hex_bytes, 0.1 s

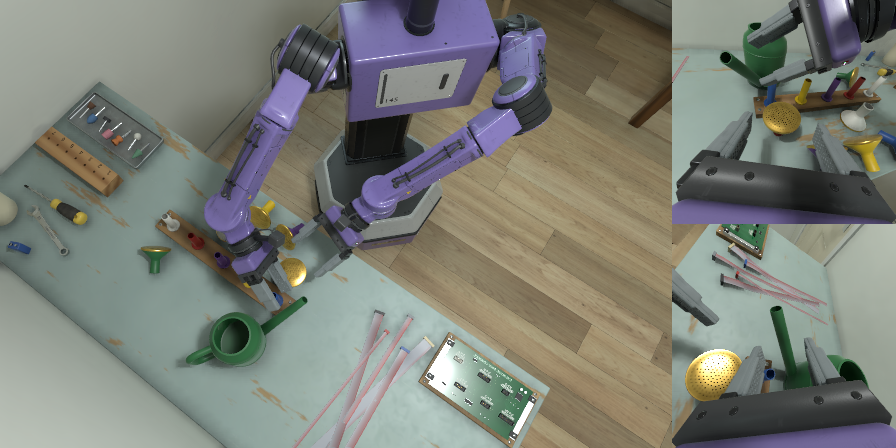R -116 1001 194, 45 59 -67, -31 -60 -73, 56. L -53 1032 292, -74 47 -49, -55 0 83, 85. Camera 1928, 1 94 34, 100 -1 0

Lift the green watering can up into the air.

7FD7FA88A80080080068A800800800800800800188
